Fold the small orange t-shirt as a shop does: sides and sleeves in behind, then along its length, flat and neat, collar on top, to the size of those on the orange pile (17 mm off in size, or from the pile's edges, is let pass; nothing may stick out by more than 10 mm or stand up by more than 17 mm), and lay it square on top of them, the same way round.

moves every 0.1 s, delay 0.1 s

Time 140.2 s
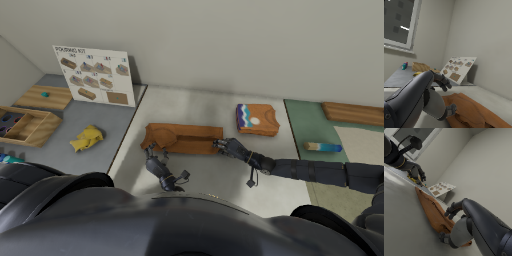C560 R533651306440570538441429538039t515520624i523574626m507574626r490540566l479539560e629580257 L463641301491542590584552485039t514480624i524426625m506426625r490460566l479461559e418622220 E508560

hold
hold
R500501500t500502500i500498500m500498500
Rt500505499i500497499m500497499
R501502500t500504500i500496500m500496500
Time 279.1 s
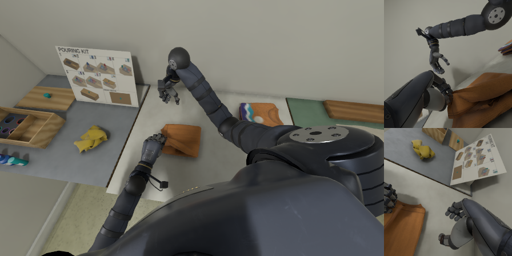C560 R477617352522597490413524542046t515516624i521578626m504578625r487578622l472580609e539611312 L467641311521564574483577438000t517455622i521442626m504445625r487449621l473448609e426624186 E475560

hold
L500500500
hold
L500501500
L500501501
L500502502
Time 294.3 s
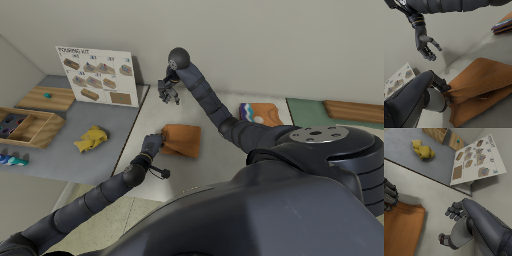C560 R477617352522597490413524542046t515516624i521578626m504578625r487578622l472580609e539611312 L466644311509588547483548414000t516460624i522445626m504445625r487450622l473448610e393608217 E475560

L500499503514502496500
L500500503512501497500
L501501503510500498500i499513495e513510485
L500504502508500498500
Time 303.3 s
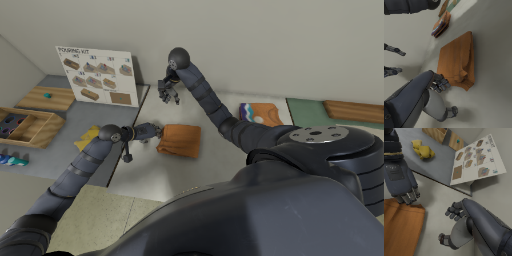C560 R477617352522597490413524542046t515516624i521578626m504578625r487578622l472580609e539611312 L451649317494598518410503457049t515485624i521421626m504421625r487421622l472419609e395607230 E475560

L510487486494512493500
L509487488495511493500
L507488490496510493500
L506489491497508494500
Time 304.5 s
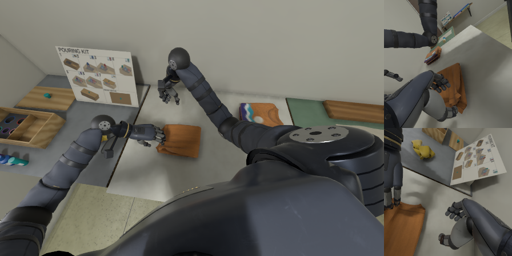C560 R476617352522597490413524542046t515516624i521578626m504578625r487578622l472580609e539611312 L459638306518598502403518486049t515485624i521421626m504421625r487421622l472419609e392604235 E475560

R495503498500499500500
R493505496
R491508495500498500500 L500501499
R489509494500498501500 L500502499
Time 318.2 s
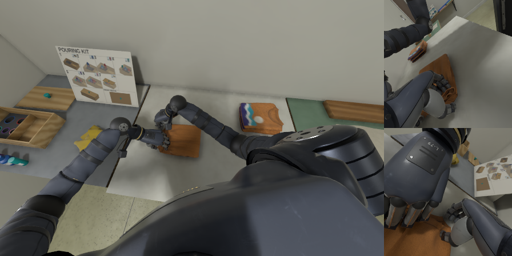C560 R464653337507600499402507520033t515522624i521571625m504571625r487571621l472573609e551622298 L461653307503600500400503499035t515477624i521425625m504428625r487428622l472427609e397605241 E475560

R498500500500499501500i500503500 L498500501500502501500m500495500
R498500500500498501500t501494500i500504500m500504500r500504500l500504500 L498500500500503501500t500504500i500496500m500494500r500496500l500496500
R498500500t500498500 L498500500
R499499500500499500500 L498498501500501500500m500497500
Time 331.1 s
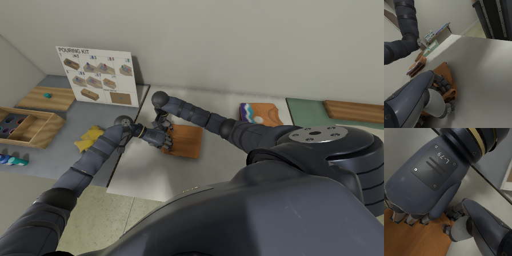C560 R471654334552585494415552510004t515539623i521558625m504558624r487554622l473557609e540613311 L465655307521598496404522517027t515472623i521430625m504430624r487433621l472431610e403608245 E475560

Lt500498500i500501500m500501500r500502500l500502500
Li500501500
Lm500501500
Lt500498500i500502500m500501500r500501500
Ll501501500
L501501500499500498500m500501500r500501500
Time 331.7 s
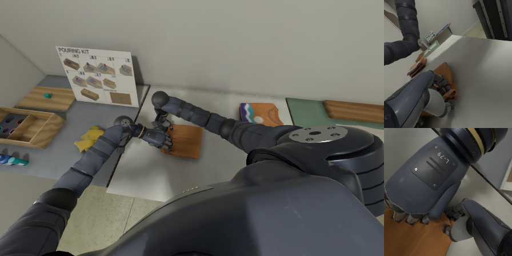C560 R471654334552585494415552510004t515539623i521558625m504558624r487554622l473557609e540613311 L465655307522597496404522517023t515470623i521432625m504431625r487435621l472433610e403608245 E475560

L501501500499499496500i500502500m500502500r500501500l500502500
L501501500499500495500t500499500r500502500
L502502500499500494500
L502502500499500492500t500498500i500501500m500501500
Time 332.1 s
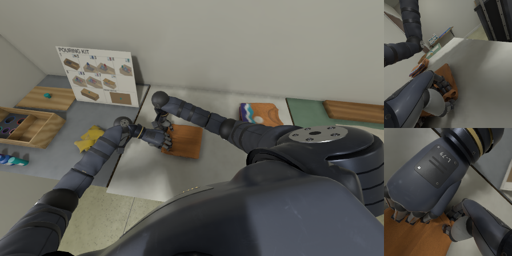C560 R471654334552585494415552510004t515539623i521558625m504558624r487554622l473557609e540613311 L466655307528596495406528517020t515469623i521434625m504433625r487437621l472435610e403609245 E475560

L502502500499500491500i500501500l500501500
L501503500498500491500r500501500
L501503499498500491500i500501500m500501500
L501503499498500491500i500501500l500501500
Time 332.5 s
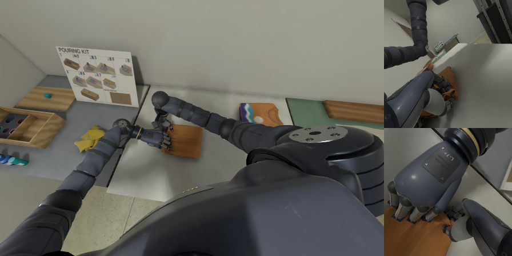C560 R471654334552585494415552510004t515539623i521558625m504558624r487554622l473557609e540613311 L467655307540591493410541516016t515466623i521435625m504434625r487438621l472436610e405610244 E475560

L501503500498500492500t500501501m500501500r500501500
L502503500499500495500t500501501i500501500m500501500
L502502499t500501501i500502500l501501500
Lm500501500r500501500
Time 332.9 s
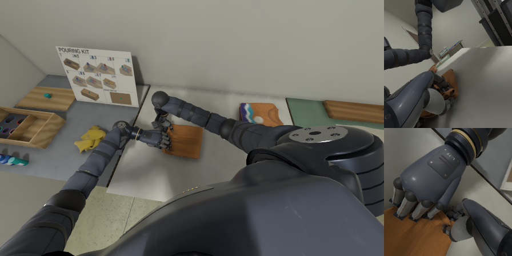C560 R471654334552585494415552510004t515539623i521558625m504558624r487554622l473557609e540613311 L467655307548587492414549515013t516464622i521436625m504435625r487439621l472436610e407612244 E475560

Lt500501501m500502500r500502500l500502500
Li500502500
Lt500501500
Lt500501500m500502500r500502500l500502500
Li500502500
Lt500500501
L501501500
Lr500501500
Lt500499500i500502499m500502500l500501500
Lr500502500
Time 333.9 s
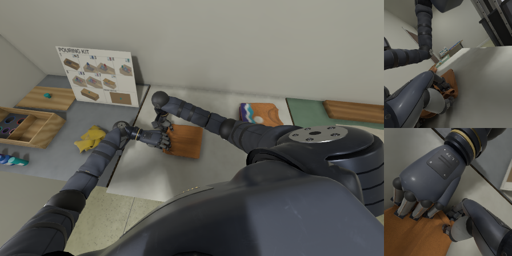C560 R471654334552585494415552510004t515539623i521558625m504558624r487554622l473557609e540613311 L467655307549587492414549515008t515462623i521439625m504439625r487443621l472441610e407612244 E475560

hold
Li500502500l500501500
hold
Lm500502499
Lt500499500
Rt501513495i500493497m500496499 L501501500t501494498i500505498m500503498
Rt502521492i500489496m501494498 Lt502486495i500509497m500505498
Rt502521491 Lt502480492i499512496m500507498
Ri499489496l500499500 Lt502481492
Rt502521491i499488496m500493498r500499500 Li499512496r500501500l500501500
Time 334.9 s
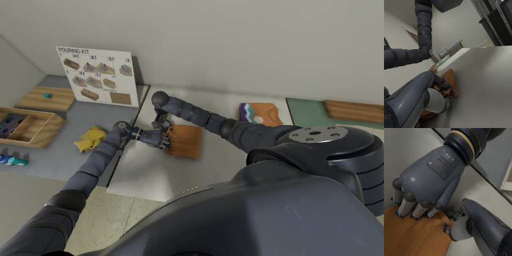C560 R471654334552585494415552510002t515540623i522558625m505558625r487554622l472556609e540613311 L467655307549587491414549515004t515459622i521440625m504440625r487444621l472442610e407612244 E475560

R500500500m500493497 L500499500t502481492m500507498r500502500l500502500
Rl500499500 Li500513495m500507497
R501500500i499487495m500492497r500498500l500499500
R501499500t503520491 L500500500t502480491m501507497r500502500
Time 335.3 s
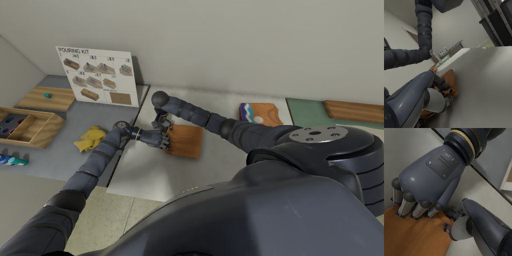C560 R471654334552585494415552510001t515541623i522558625m504558625r487554622l472555609e540612311 L467655307549587491414549515003t515459623i521440625m503441625r487445622l472444610e407612244 E475560

Rl500499500 L500499500500499500500i499514495
R500498500 L500498500e495498498
R500496500t503521491i498486495 L500496499500498500500
R500494501500501500500 L500495499500497500500
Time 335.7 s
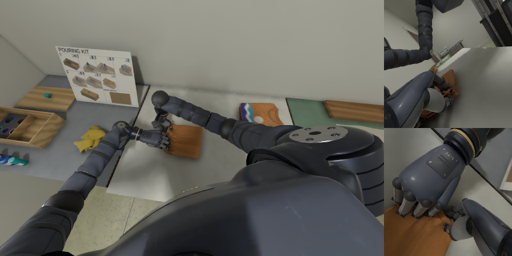C560 R472653334552585494415552510001t515542623i522558625m504557625r487552622l472554609e540612311 L467654307549587492414549514003t515459623i521441625m504441625r487445622l472444610e406611243 E475560

R500493501500501501500 L500494499500497500500l501501500
R500492500500501501500m501492497r500499500l500499500 L500493499500496500500
R501492500i499485494 L500492499500496500500
R500493501500501501500 L500492499500496500500
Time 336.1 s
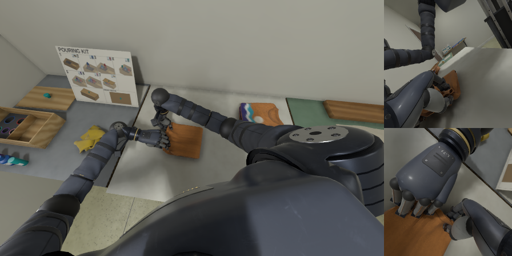C560 R471650334551586493415551512001t515542623i521558626m504558626r487552622l472554609e540612312 L467651306549587495413549509003t515459622i521441625m504441625r487446622l473445610e404611240 E475560

R500493501 L500493499500496499500
R501493500 L500493499500497499500
R501493500500501501500 L500494499500497500500
R500495501 L500495499
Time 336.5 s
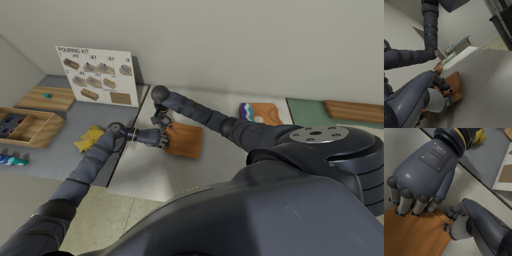C560 R472647334550586493415550512001t515542623i522558626m504558626r487551622l472553609e541612312 L467648306549587498413550505003t515459622i521441625m504441625r487445622l473445610e403611238 E475560

R500497500 L500497499500499500500m500508497
R499498500 L500498500500499500500
hold
hold
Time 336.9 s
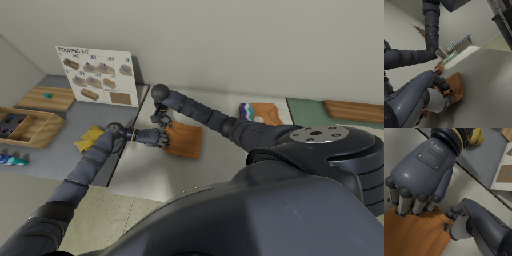C560 R471646335549587492414550513001t515542623i522558626m504558626r487551622l472553609e541611312 L467646306549587498413549503002t515459622i521441625m504441625r487445622l473445610e402611236 E475560

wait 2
R501498500 L501498500
R502496500501500501500 L501496499500500501500
R502492500501500503500e507498503 L502493499500500502500
R503489500500500503500 L503489500500500503500
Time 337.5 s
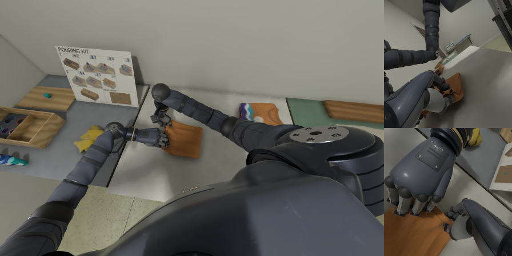C560 R472645335548587493414549513001t515542623i522558626m504558626r487551622l472553609e541611313 L468645306548587498413548503002t515459622i521441625m504441625r487445622l473445610e401611236 E475560

R504485500500500504500t503521491 L504485500500500505500
R505483500501500505500 L504483499500500505500
R504482499501500506500 L504481499500500505500
R504481499501501506500m500491496r500499500l500499500 L504480499500499506500
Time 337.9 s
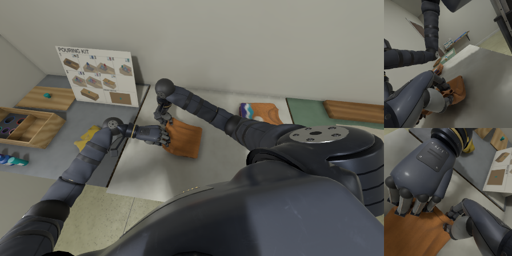C560 R473638334542591494410542514001t515542623i522558626m504558626r487551622l472553609e545611314 L469639306542591498409542503002t515459623i521441625m504441625r487445622l473445610e399609237 E475560

R504481500501500505500 L504481500501499506500t503480491
R503481500501500505500e503501499 L503481500501500506500
R502481500501500506500t503521490e502502497 L502481500500500506500
R501482500500500506500e502501499 L502481500500499506500
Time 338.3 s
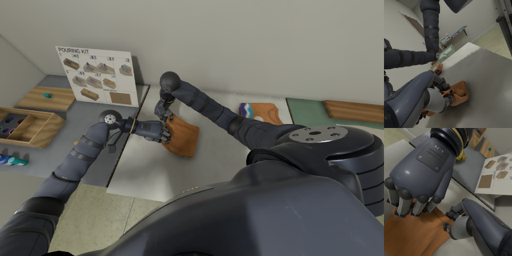C560 R474630334533594495407534515000t515542623i522558626m504558626r487551622l472552609e548611314 L470630306533594500406533503002t515459623i521441625m504442625r487445622l473445610e397605240 E475560

R501481501501499506500e502499501 L502481500500499506500
R501481501501499507500 L502481500500499507500
R501482501501499507500 L503480501500498507500
R500482502501498507500 L503481502500498507500
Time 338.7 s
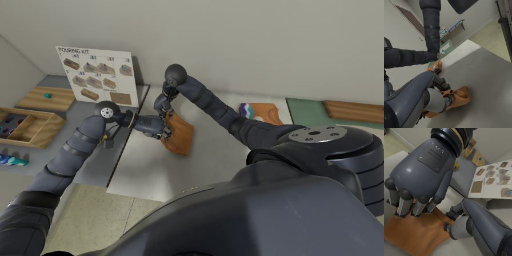C560 R474622335523597497404524514000t515543623i522558626m504558626r487551622l472552609e549611314 L471622306524597500403524501002t515459623i521441625m504442625r487445622l473445610e395601245 E475560

R500481503501498507500 L503481502500498507500r500502499
R500481503501498506500 L503481502500497507500
R499481503500497506500 L502481503500497506500
R499481503500497505500 L503481503499497505500
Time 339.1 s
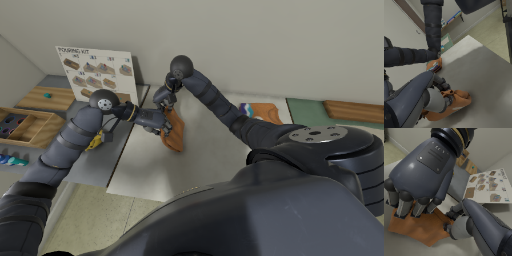C560 R474612336512599499401512510000t515543623i522558626m504558626r487551622l472552609e550610315 L472613307512599501401512496002t515459623i521441625m504442625r487446622l473445610e394595253 E475560

R499481504500497505500 L503481504499496505500t503479491
R498482504500496504500 L502481504500496504500
R497482504500496503500 L501481504500495503500i500514495l500501500
R495481505500496503500 L500481504500495503500
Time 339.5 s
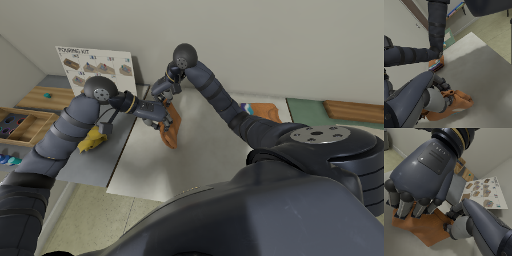C560 R473605338507600499400507506000t515543623i522558626m504558626r487551622l472552609e549608317 L472605309506600501401506491002t515459623i521441625m504442625r487446622l473445610e395591257 E475560

R493481506500495503500 L500481506500494503500
R492482506500494503500 L499481507500493503500
R492482507500493503500 L498481507499493502500
R491482507500493502500 L498482507499493502500
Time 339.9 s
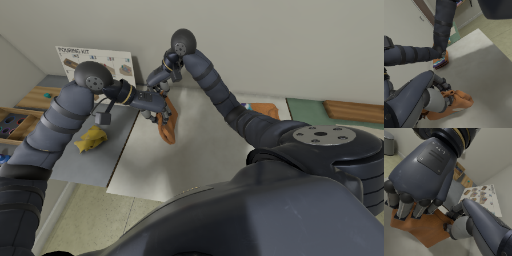C560 R469596341501600500400501496000t515543623i522558626m504558626r487551622l472552609e544602322 L472596312502600500402502480003t515460623i522442625m504442625r487446622l473446610e395584263 E475560

R492485506500494501500 L499485507500494502500
R493488505500495501500 L499488506500495501500
R495491503500497501500 L499491504500496500500
R497495502500498500500 L499495502
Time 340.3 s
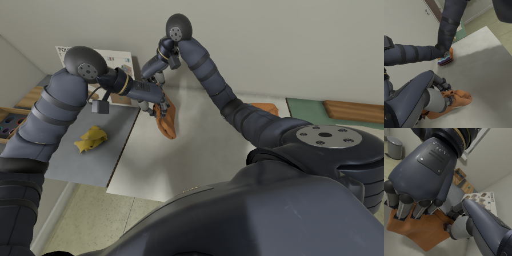C560 R466591343500600500401500489000t515543623i522558626m504558626r487551622l472552609e540598325 L471591314500600500404500472003t515460623i522442625m504442625r487446622l473446610e395581265 E475560

R499498500
L500499500
hold
hold
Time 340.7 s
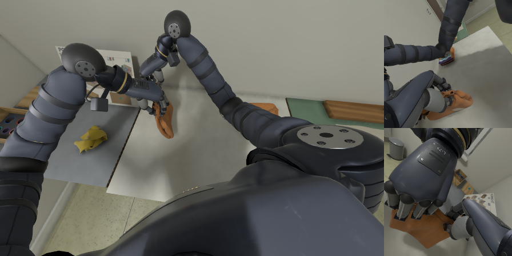C560 R466590343500600500401500488000t515543623i522558626m504558626r487551622l472552609e539597326 L471590315500600500404500472003t515460623i522442625m504442625r487446622l473446610e395580265 E475560

hold
hold
hold
hold
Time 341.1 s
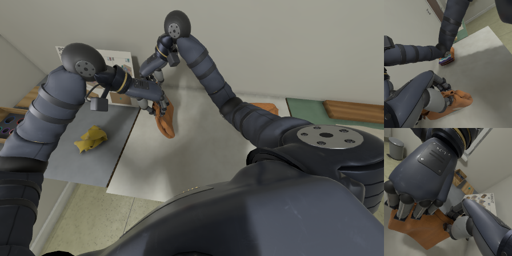C560 R466590343500600500401500488000t515543623i522558626m504558626r487551622l472552609e539597326 L471590315500600500404500472003t515460623i522442625m504442625r487446622l473446610e395580265 E475560

hold
hold
B496500500
B487500500
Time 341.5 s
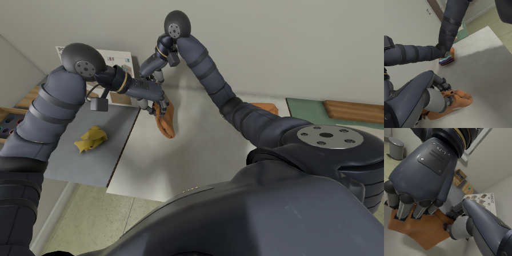C560 R466590343500600500401500488000t515543623i522558626m504558626r487551622l472552609e539597326 L471590315500600500404500472003t515460623i522442625m504442625r487446622l473446610e395580265 E475560

B475500500
B464500501
R502497495501500501500 B455500501
B448500501
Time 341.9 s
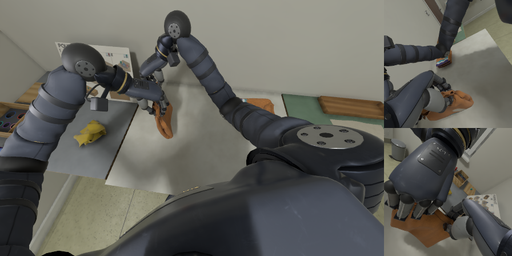C560 R466590343500600500401500488000t515543623i522558626m504558626r487551622l472552609e539597325 L471590315500600500404500472003t515460623i522442625m504442625r487446622l473446610e395580265 E475560

B442500500
B438500500
R501499499 B436500500
B435500500
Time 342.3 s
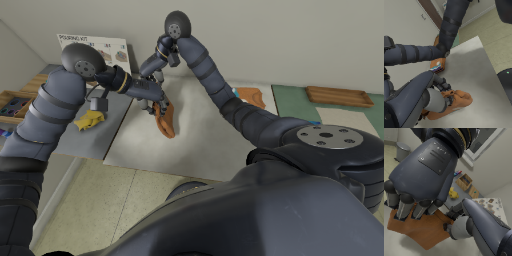C560 R466590343500600500401500488000t515543623i522558626m504558626r487551622l472552609e539597325 L471590315500600500404500472003t515460623i522442625m504442625r487446622l473446610e395580265 E475560

B436500500
B440500500
B446500500
B454500500
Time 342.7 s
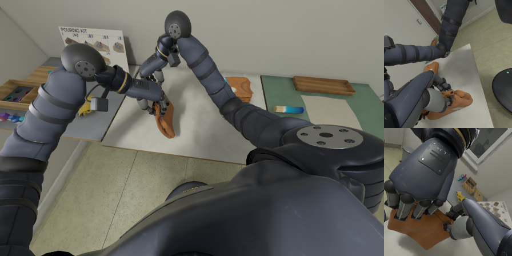C560 R466590343500600500401500488000t515543623i522558626m504558626r487551622l472552609e538597329 L471590315500600500404500472003t515460623i522442625m504442625r487446622l473446610e393580269 E475560

B463500501
B472500501
B483500500
hold
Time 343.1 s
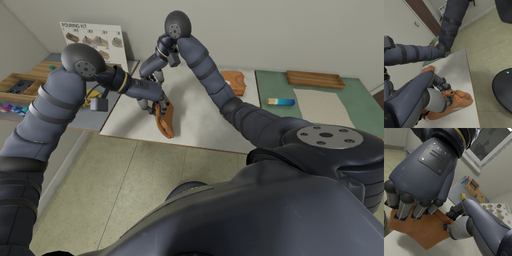C560 R466590343500600500401500488000t515543623i522558626m504558626r487551622l472552609e539597327 L471590315500600500404500472003t515460623i522442625m504442625r487446622l473446610e394580267 E475560

B499500495
B499500486
B498500476
R503498498 B497500468
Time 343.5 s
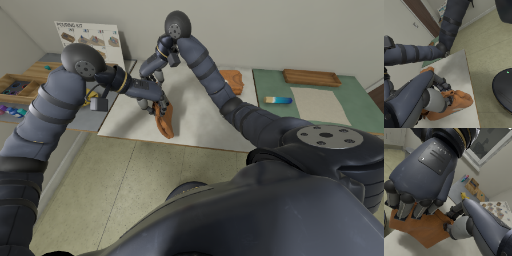C560 R466590343500600500401500488000t515543623i522558626m504558626r487551622l472552609e539597325 L471590315501600500404500472003t515460623i522442625m504442625r487446622l473446610e395580264 E475560

B496500461
L502500500 B496500454
R500501501 B495500446
B495500440
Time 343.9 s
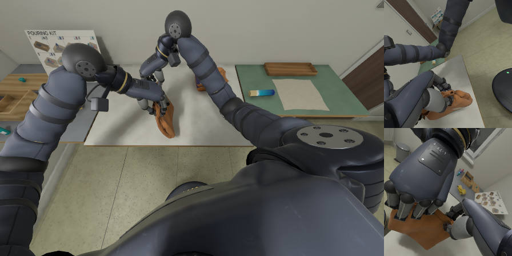C560 R466590343500600500401500488000t515543623i522558626m504558626r487551622l472552609e540597325 L471590315500600500404500472003t515460623i522442625m504442625r487446622l473446610e396580265 E475560

R502499500 B494500435
B493500430
B493500425
B493500422
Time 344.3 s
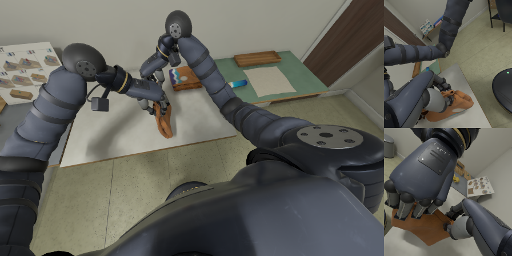C560 R466590343500600500401500488000t514543623i522558626m504558626r487551622l472552609e536597327 L471590315500600500404500472002t516460623i522442625m504442625r487446622l473446610e394580263 E475560

B493500421
B492500420
Lm501507497 B492501419
B492500419
